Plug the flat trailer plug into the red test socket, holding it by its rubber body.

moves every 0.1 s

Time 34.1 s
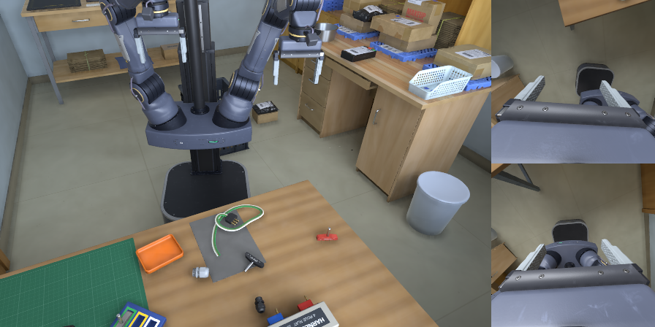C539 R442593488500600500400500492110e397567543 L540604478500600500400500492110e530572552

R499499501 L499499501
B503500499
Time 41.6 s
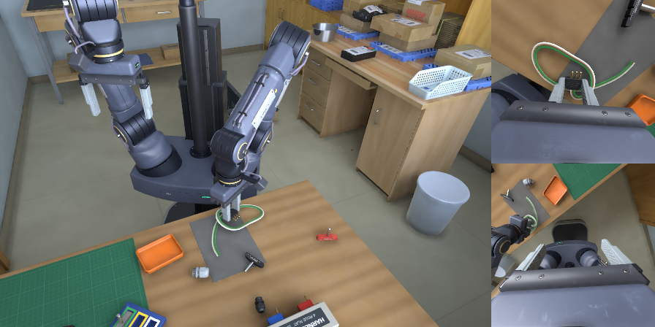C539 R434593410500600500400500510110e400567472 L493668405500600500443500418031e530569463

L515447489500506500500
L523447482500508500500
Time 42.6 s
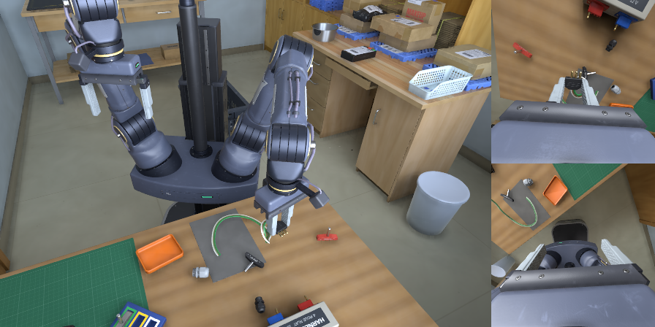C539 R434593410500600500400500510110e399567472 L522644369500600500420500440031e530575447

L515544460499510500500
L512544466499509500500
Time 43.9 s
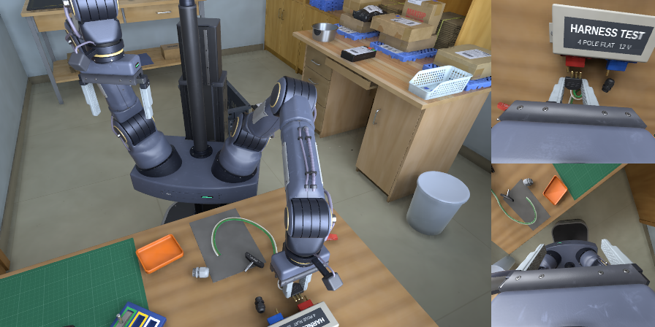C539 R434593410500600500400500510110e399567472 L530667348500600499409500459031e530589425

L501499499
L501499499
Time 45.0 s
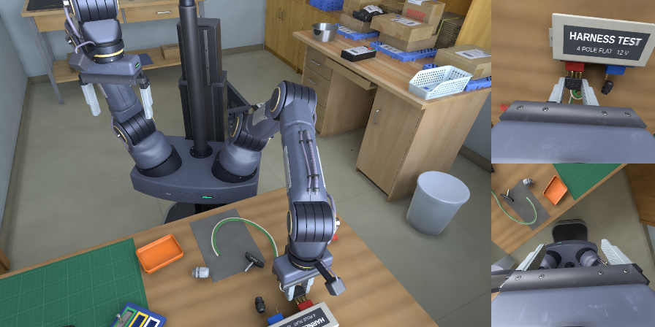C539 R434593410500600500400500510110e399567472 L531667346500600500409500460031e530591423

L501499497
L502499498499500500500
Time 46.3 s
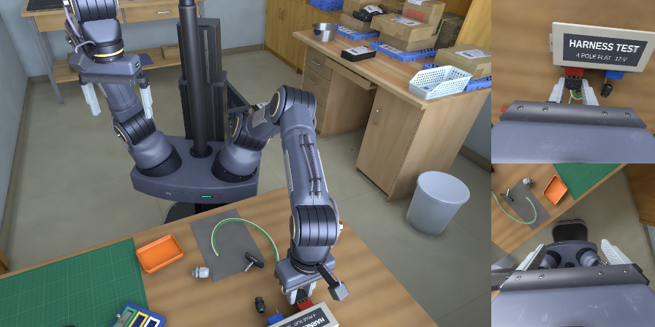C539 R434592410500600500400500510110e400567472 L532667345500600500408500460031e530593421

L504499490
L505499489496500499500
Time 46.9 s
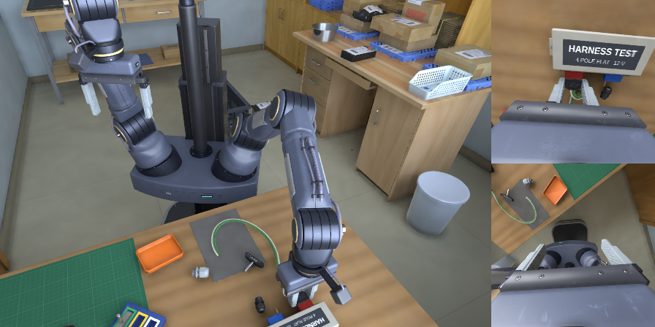C539 R434592410500600500400500510110e400567472 L533667343500600501408500460031e530595420

hold
L503498493496499498500
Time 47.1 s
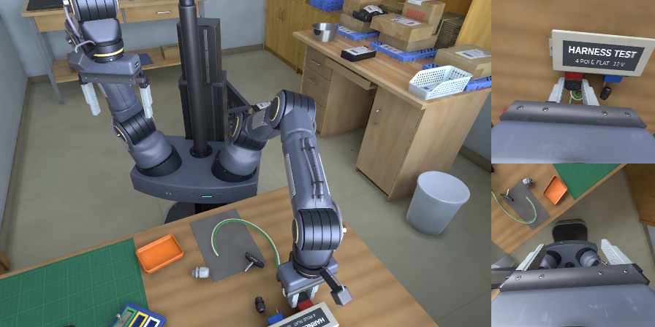C539 R434592410500600500400500510110e399567472 L533667343500600501408500460032e530595419

L501498498498500499500
L499498501
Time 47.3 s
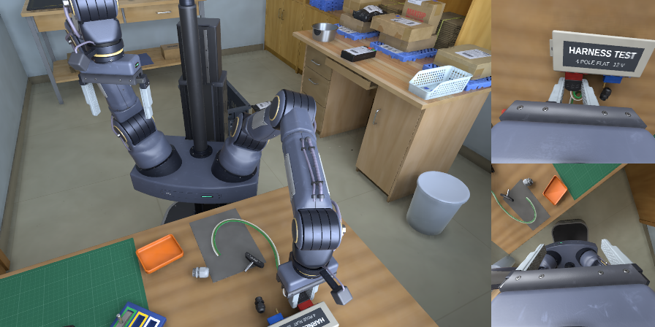C539 R434593410500600500400500510110e400567472 L533667343500600500409500460031e530595420

L498498503499500500500
L497498504500500500500
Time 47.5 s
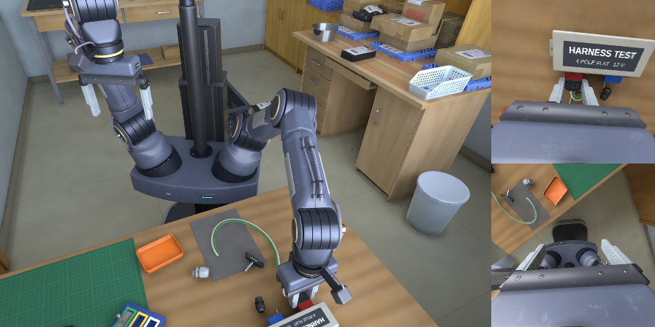C539 R434593409500600500400500510110e400567471 L533667343500600500409500460031e530594420

L497498505
L497498506
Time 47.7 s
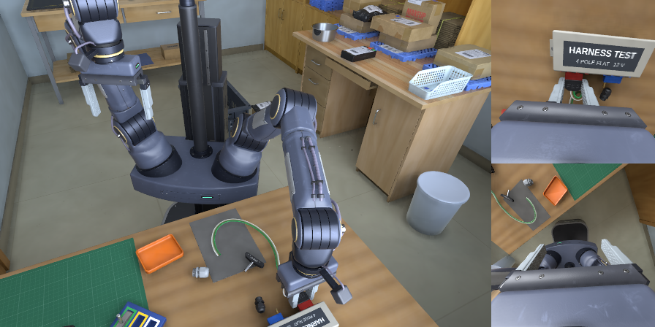C539 R434593409500600500400500510110e399567472 L533667343500600500409500459031e530594421

hold
L497498506502501501500
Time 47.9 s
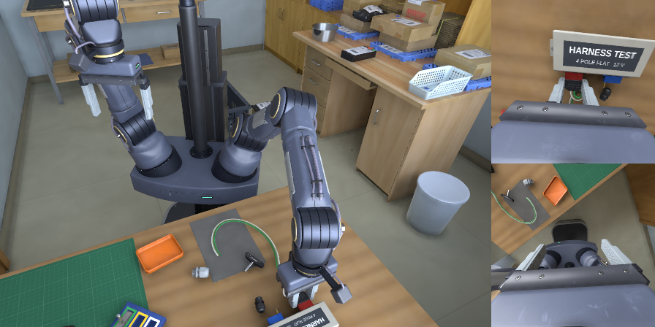C539 R434593409500600500400500510110e399567472 L533667343501600499409500459031e530593421

hold
hold
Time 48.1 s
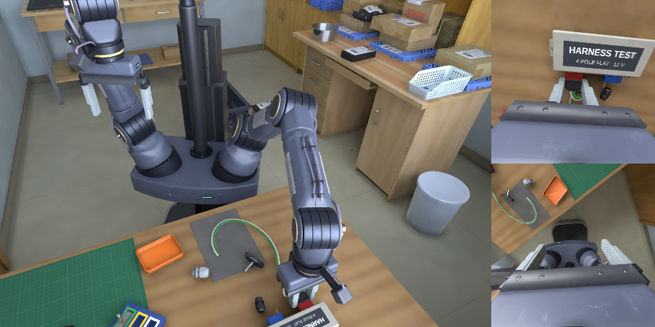C539 R434593410500600500400500510110e399567472 L533667343500600499409500460031e530594421

L498498504501500500500
L499498502501500500510
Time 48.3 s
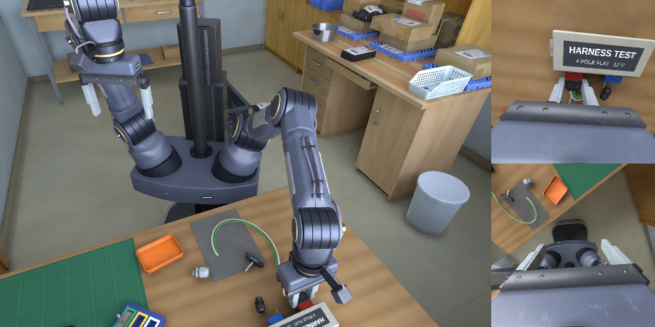C539 R434593410500600500400500510110e399567472 L533667343500600499409500459031e530594421

L499498501
hold
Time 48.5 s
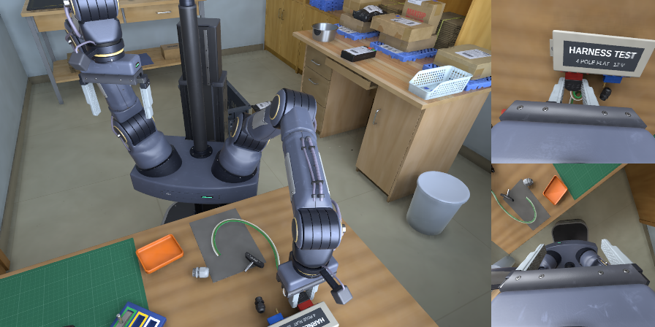C539 R434592410500600500400500510110e399567472 L533667343500600500409500459032e530594420

hold
hold
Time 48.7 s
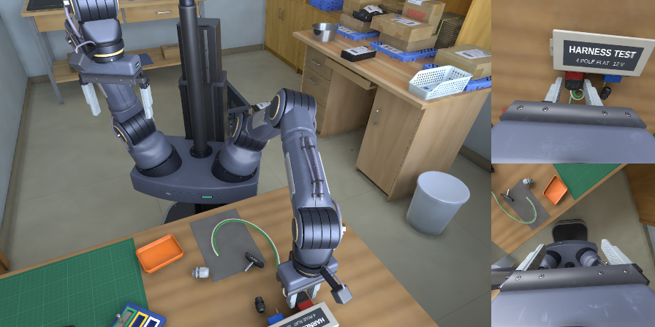C539 R434593410500600500400500510110e399567472 L533667343500600500409500460041e530594420

hold
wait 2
L499497501500500500515
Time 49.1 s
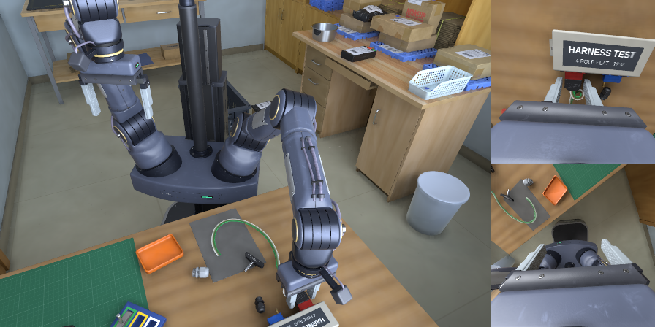C539 R434593410500600500400500510110e399567472 L533667343500600500409500460041e530594420

L499492501
L499482502
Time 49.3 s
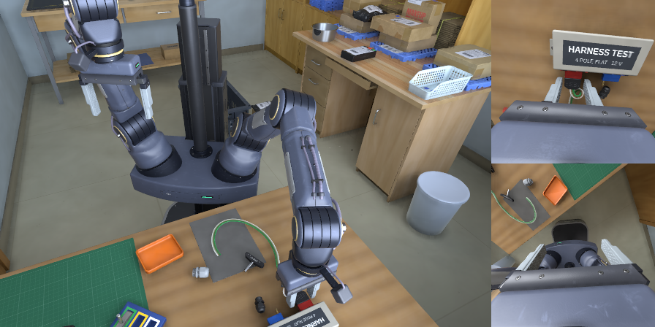C539 R434593410500600500400500510110e399567472 L533665343500600501409500460045e530594420

L499472504
L497463508
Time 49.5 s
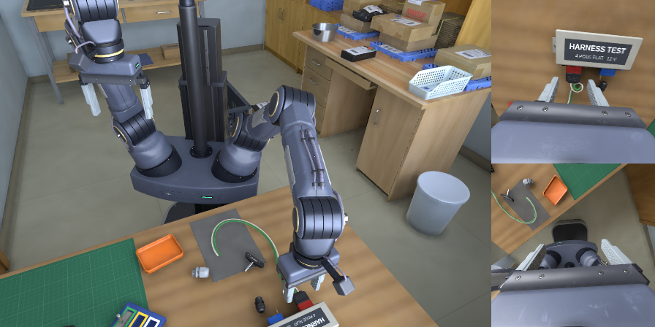C539 R434593410500600500400500510110e399567472 L532659344500600500409500460056e529593421

L494458513
L492459517
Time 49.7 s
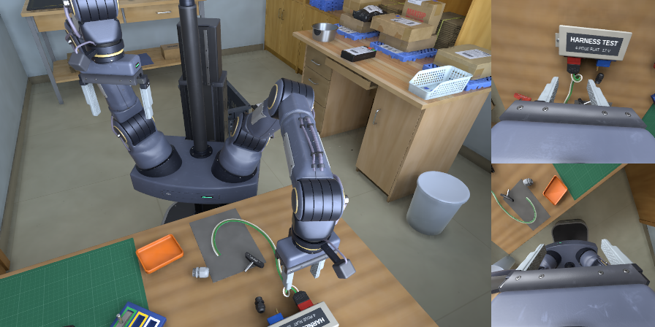C539 R434593410500600500400500510110e399567472 L531650347500600500409500460056e529590424

L492465518
L493474516
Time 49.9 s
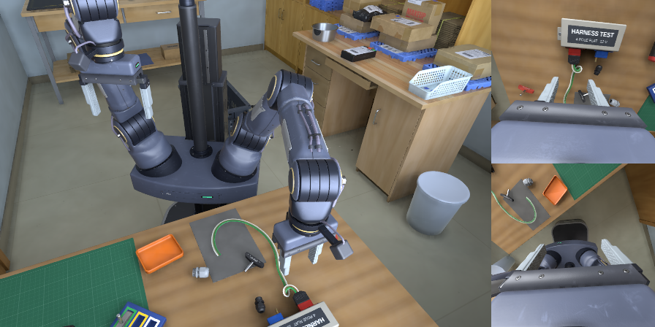C539 R434593410500600500400500510110e399567472 L530643350500600500409500460056e528586428

L494481514
L495489510500500500500
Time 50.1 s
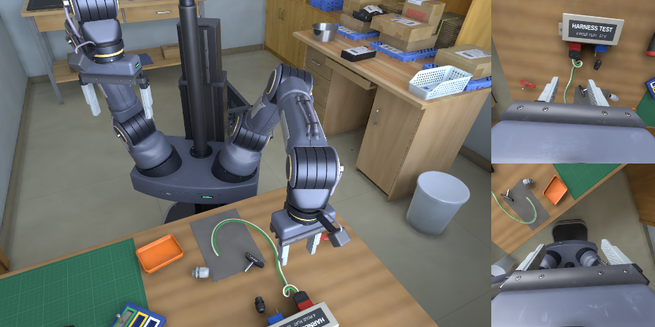C539 R434593410500600500400500510110e399567472 L529640353500600500409500460056e528584430

L497495505
L499498502
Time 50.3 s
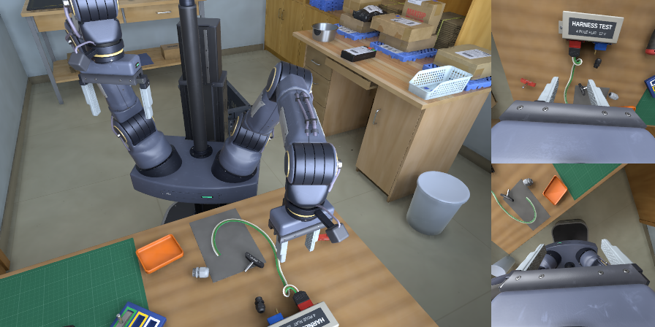C539 R434593410500600500400500510110e399567472 L528639353500600500409500460056e528583432

hold
hold
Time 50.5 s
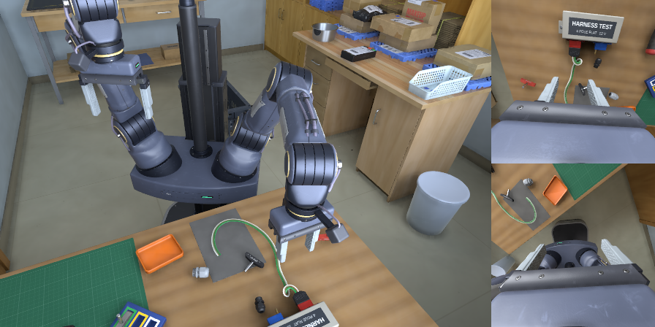C539 R434593410500600500400500510110e399567472 L528640353500600500409500460056e528583432

hold
hold
